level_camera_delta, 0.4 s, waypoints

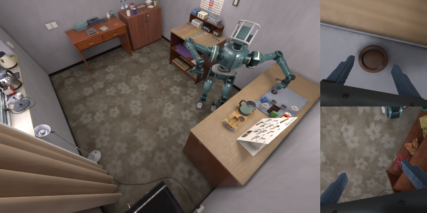R 384 1093 1112, 0 100 0, 95 0 -30, 110. L 1360 1255 1020, -1 100 0, 82 1 58, 76. Base. Camera 1298, -2 84 54, 100 3 0

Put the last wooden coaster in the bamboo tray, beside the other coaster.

R500500500 L500522500499499500500 B500500500
